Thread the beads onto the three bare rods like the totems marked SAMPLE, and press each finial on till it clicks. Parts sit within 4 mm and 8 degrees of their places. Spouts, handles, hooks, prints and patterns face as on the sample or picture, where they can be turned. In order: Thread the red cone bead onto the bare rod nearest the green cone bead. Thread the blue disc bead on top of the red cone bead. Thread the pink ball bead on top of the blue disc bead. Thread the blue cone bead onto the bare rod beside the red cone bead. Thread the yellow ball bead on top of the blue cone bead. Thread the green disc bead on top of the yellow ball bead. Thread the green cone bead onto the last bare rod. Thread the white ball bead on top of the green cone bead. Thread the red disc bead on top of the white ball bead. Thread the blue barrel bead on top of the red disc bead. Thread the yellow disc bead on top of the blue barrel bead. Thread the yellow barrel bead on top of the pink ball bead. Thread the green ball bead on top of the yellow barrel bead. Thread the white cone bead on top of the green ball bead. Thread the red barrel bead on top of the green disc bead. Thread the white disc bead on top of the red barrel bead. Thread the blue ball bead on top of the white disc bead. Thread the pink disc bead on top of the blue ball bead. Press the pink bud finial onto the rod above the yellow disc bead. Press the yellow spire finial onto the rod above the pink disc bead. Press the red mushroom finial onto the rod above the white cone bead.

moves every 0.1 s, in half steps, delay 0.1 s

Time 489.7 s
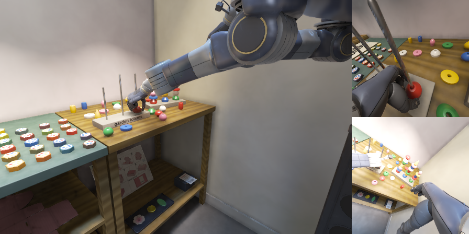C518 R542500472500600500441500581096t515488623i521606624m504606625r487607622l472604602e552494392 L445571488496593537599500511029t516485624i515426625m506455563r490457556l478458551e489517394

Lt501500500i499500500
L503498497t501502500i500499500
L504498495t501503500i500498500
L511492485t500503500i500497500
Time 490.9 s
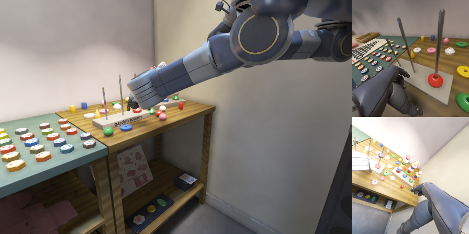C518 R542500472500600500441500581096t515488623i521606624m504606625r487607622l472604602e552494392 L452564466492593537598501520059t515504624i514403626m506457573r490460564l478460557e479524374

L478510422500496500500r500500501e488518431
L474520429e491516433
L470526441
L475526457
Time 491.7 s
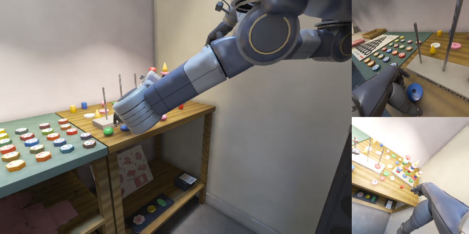C518 R542500472500600500441500581096t515488623i521606624m504606625r487607622l472604602e552494392 L442572443491593537597500523060t515504625i514403626m506456574r490460566l479461559e477531352

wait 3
L502498501
hold
L502498501
hold
hold
L502514501t500496500i500503500
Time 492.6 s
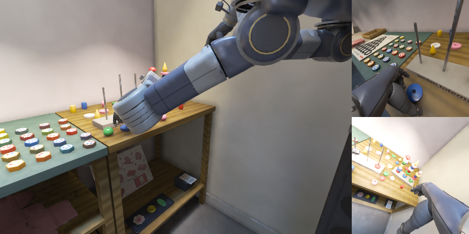C518 R542500472500600500441500581096t515488623i521606624m504606625r487607622l472604602e552494392 L442572443491593536597500523060t515504625i514403626m506456574r490460566l479461559e477531352

L502530501t500489500i500510500
L502532501501500498500t500489500
L502524501t500490500i500509500e501502502
L502512501t500490500i500509500
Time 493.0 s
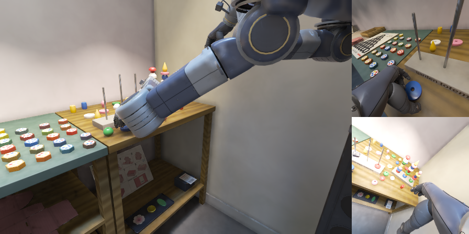C518 R542500472500600500441500581096t515488623i521606624m504606625r487607622l472604602e552494392 L442578443492593537597499523045t515494625i515412626m506456574r490460566l479461559e479533352

L502504499t500490500i500510500
Lt500491500i500509500
Lt500500499i501501500
Lt500494499i501507499m500500497r500499498l500499498
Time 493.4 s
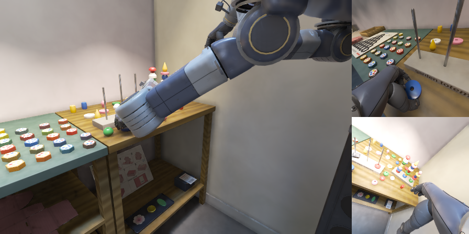C518 R542500472500600500441500581096t515488623i521606624m504606625r487607622l472604602e552494392 L442579443492593537597500523034t515486625i514419626m506456574r490460566l479461559e478533352

Lt501487498i502514498r500500497l501500497
L502494501t501485499m500500497l501500497
L502480501t502481497i502518497m500500497r500500497l501499498
L501458502i501518497m500500497r500500497l501499498
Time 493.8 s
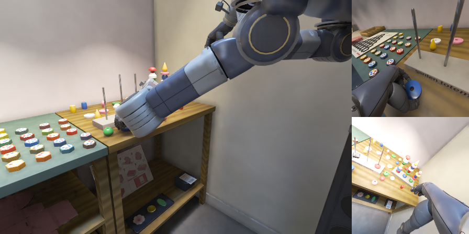C518 R542500472500600500441500581096t515488623i521606624m504606625r487607622l472604602e552494392 L442579443492593537597499523033t515486624i515421626m506456571r490460563l479461556e478533352

L501432509m500500497l500500498
L504412516500502500500m500500497r500500497l500500498e479460521
L507398525500504500500m500500497l500500498e476450530
L510394535500506500500e479446540
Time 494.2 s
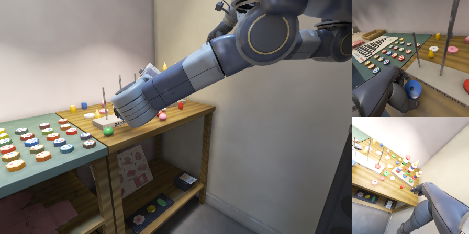C518 R542500472500600500441500581096t515488623i521606624m504606625r487607622l472604602e552494392 L442563446492593537597499523032t515485624i515421625m506456567r490460560l479460554e476528354

L513396540500506500500m500500497r500499498l500499498e484444545
L514398542499508502500e489444549
L515400546499508502500e494444553
L513404552500508500500m500499498r500499499l500499499e500440556
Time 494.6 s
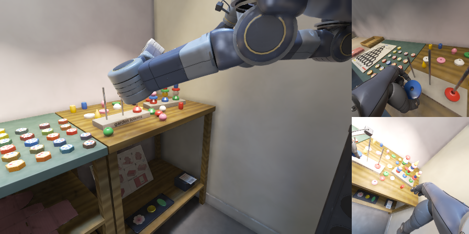C518 R542500472500600500441500581096t515488623i521606624m504606625r487607622l472604602e552494392 L444541455494593537598500517032t516485624i515421625m506456564r490459558l478459552e472516363

L514408558500508500500e507440561
L512412564500506500500e515438567
L508424569502506501500t500482497r499499499
L506438575501504502500
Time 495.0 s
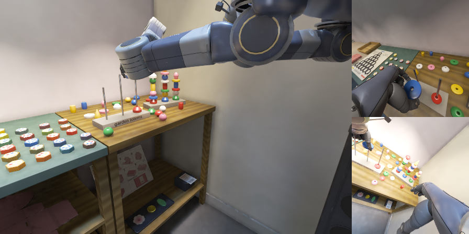C518 R542500472500600500441500581096t515488623i521606624m504606625r487607622l472604602e552494392 L447521469496593537599499512033t516485624i515421625m506455562r490458557l478458551e473502377

L503462574
L500482569
L498500556
L498508541
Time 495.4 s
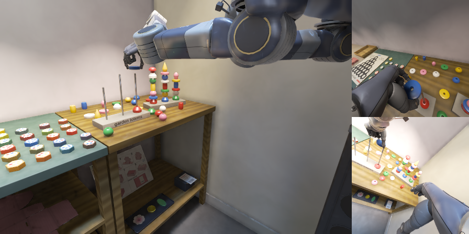C518 R542500472500600500441500581096t515488623i521606624m504606625r487607622l472604602e552494392 L447515484496593537599500511033t515485624i515421625m506455562r490458556l478458551e482493392

L498506520
hold
hold
hold
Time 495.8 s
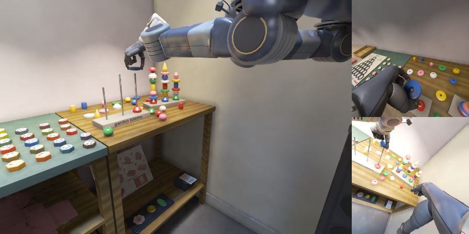C518 R542500472500600500441500581096t515488623i521606624m504606625r487607622l472604602e552494392 L446516489496593537599500511033t515485624i515421625m506455562r490458556l478458551e486491397

L503500497500502500500
hold
L502504499
L500514500
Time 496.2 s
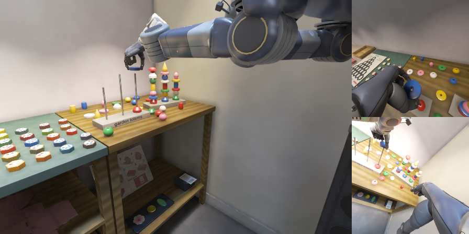C518 R542500472500600500441500581096t515488623i521606624m504606625r487607622l472604602e552494392 L446516488496593537600500510033t515485624i515421625m506455562r490458556l478458551e486492397

L500522500502500499500
L502526501
L502534499500500500500
L502544499e499516498
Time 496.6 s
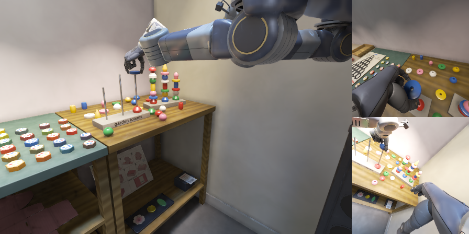C518 R542500472500600500441500581096t515488623i521606624m504606625r487607622l472604602e552494392 L445522489497592538600499510033t515485624i515421625m506455562r490458556l478458551e485495396

L502562499
L502580499
L503596497
L503600497
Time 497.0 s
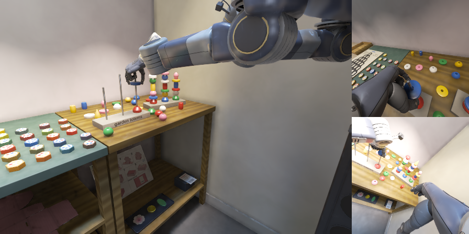C518 R542500472500600500441500581096t515488623i521606624m504606625r487607622l472604602e552494392 L445538489497593538599500510033t515485624i515421625m506455562r490458556l478458551e485501395

L502596499
L504590499
L504574499e513526504
L503552497e508514507
